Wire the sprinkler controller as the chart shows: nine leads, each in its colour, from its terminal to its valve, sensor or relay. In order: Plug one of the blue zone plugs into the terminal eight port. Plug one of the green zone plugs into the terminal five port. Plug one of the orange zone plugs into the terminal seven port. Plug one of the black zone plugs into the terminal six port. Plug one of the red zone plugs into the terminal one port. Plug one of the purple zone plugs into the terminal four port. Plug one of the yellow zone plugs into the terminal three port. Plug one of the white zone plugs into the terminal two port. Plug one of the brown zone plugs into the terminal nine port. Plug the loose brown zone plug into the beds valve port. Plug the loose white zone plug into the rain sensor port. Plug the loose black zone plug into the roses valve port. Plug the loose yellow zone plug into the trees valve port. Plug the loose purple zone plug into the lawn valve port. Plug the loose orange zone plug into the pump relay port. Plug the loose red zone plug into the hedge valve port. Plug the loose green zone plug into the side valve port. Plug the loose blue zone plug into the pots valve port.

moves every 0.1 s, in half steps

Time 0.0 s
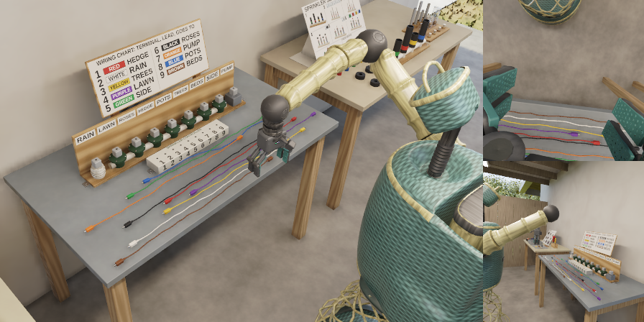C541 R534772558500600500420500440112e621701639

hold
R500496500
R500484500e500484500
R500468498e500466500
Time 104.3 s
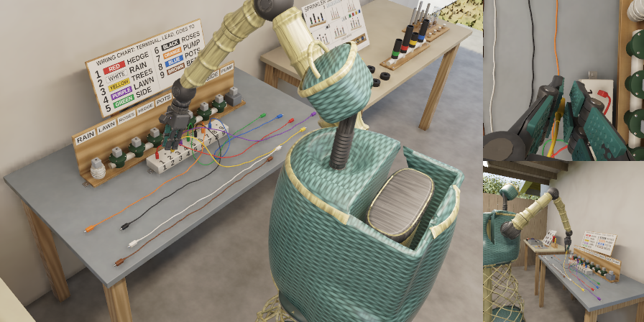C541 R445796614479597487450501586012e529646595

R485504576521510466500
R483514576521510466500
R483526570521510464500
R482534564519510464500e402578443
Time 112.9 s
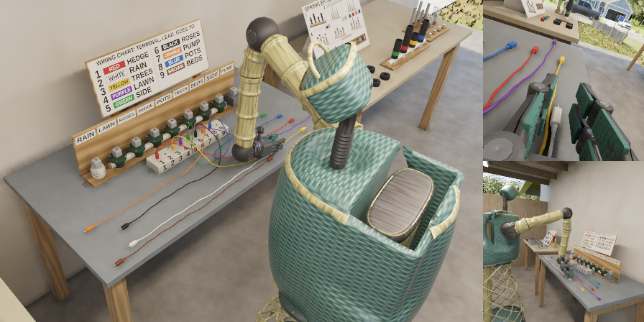C541 R553829661566531568572500430028e526692632

R500506498
R500510498
R500512498
R500514498
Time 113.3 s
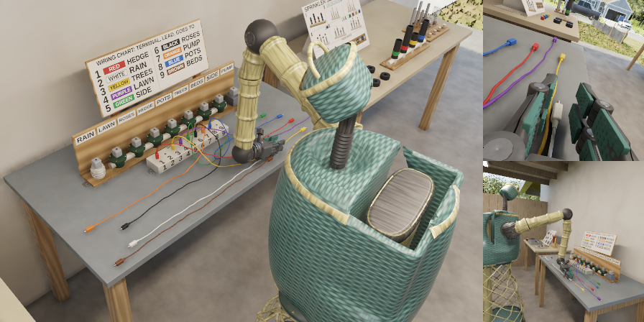C541 R553831661566531568572500430028e525694633

R498514498
R498510498
R500504500
R500502500
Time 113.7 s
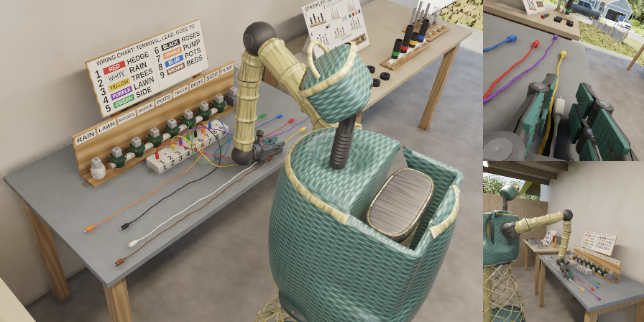C541 R553833661566531568572500430028e524696633

hold
hold
R500498498500500500472
hold
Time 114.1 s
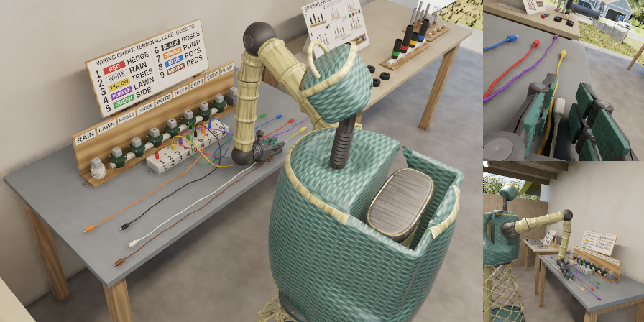C541 R553833661566531568572500430021e524696633

hold
hold
hold
hold
R500500500500500500517
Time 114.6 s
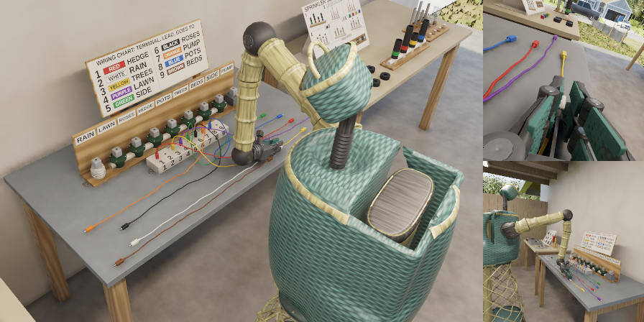C541 R553833661567531568571500430011e524696633

hold
hold
hold
hold
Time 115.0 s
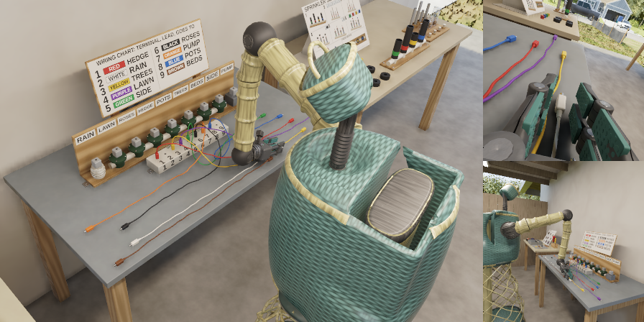C541 R553833661567531568571500430028e524696633

hold
R502500502
R504500504
R507500505e509500507
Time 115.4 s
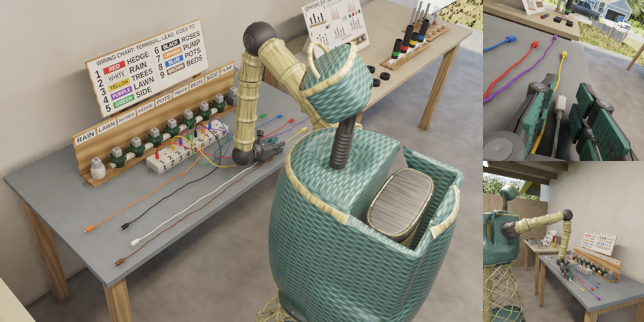C541 R554833661567531568571500430028e524696633

R507500505500498500500e509500507
R507500505
R504498504
hold
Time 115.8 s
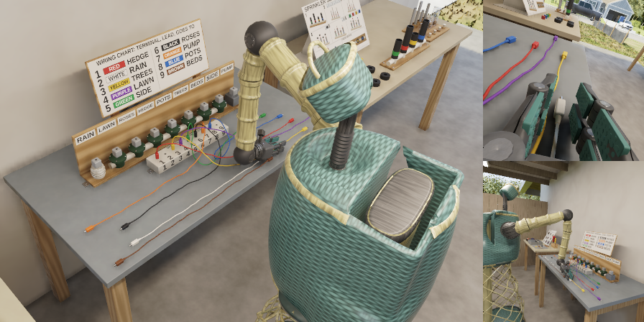C541 R555833662566531569572500431028e525696634

hold
R500500500500500500472
hold
hold
